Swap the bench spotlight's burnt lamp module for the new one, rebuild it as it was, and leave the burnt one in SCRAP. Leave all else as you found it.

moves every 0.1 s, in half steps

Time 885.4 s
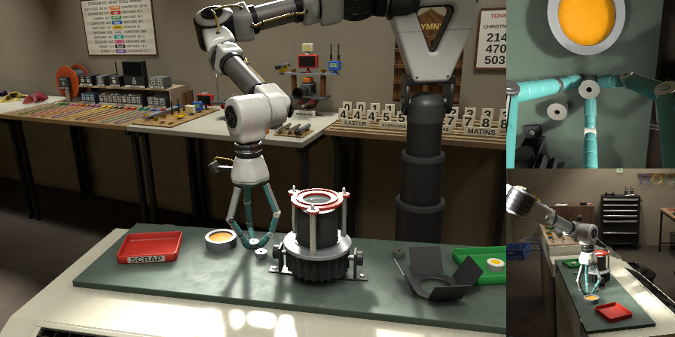C519 R493628491500600500574500567020t500483699i513507699m486507699e475515572

Rt500498500i501501500m498501500
Ri502501500m498501500
Rt500498500i502501500m498501500
R501488502t500492500i508505500m492505500
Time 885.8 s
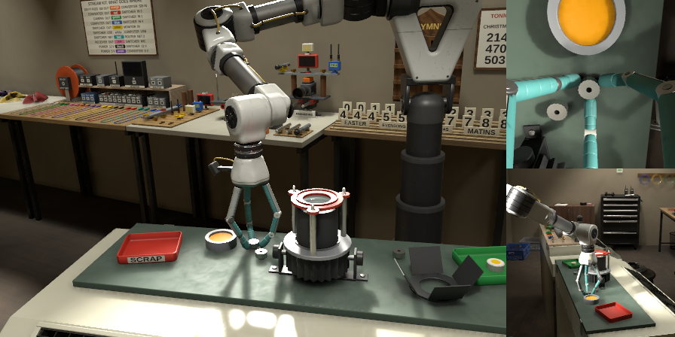C519 R493628491500600500574500567026t500479699i516509699m483509700e475515572

R501472502t500486500i513507500m488507500
R501440502t500483500i516509500m485509500
R503406501t500482500i516509500m485509500
R504380503500502500500t500483500i515509500m485509499
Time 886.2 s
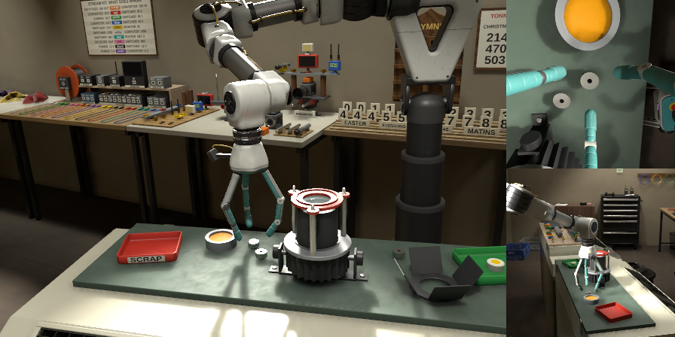C519 R493618491500600499574500567069t500458699i535520699m465520700e475512574

R504366503500508500500t500483500i515509500m484509500
R505362502502514499500t500483500i516509500m484509500
R506360499502520499500t500483500i516509500m484509500
R516364487502522499500i511507500m489507500
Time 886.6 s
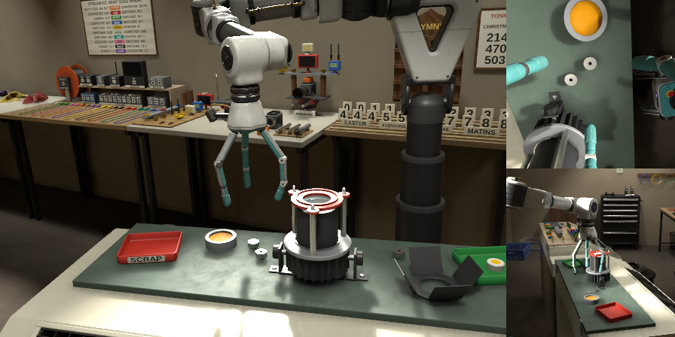C519 R494596490500600499579500561115t500435699i555531699m445531700e473506579

R534374470500524500500i506504500
R555390451500524500500
R574408435501526502500e512502423
R584424424503526501500e520504403
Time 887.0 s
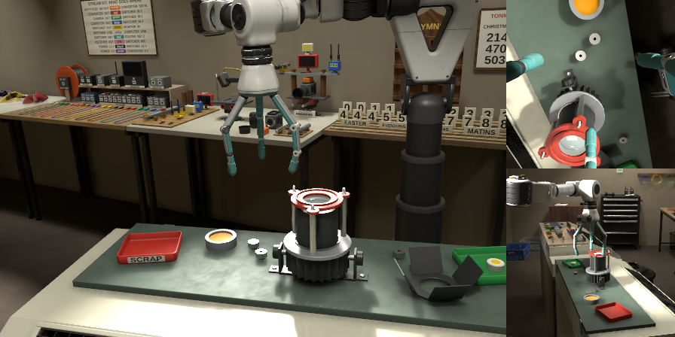C519 R502578482500600499587500549122t500432699i558534699m442534700e474505572

R591438416502526499500
R593450412500526500500
R597464410500524500500
R590496419500524500500
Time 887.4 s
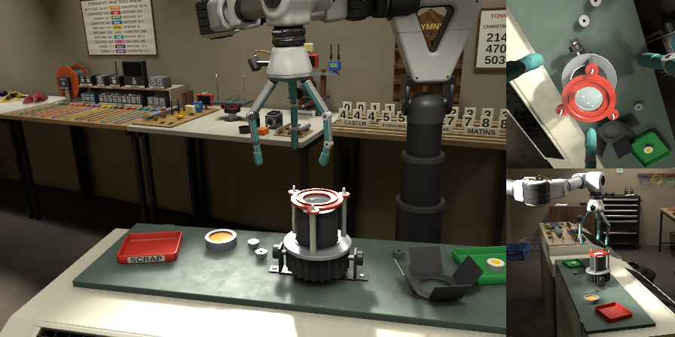C519 R517571468500600500593500536122t500432699i558534699m442534700e479506554

R577540433500520500500
R553584455500516500500
R529614477
R512626493e508542498
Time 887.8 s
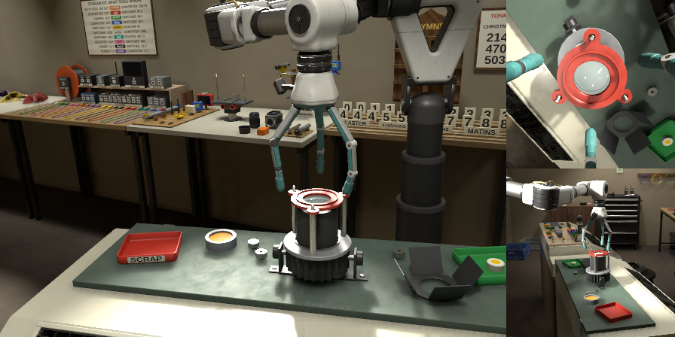C519 R525584460500600501596500528122t500432699i558534699m442534700e485512542

R504630503
R502616504
R502592504498500501500
R502558504
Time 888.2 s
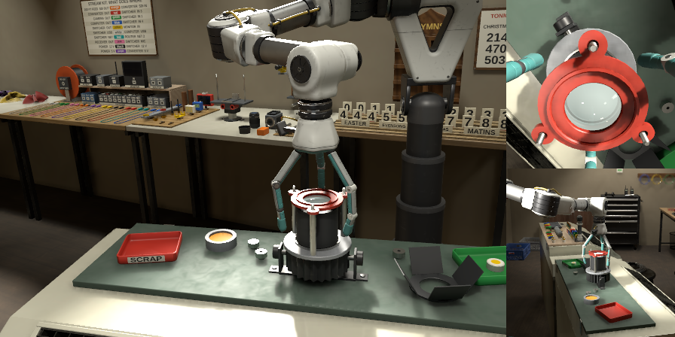C519 R525603460500600501596500528122t500432699i558534699m442534700e487518542

R502528504
hold
R503500501
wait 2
R504496503t500504500i498499500m502499500
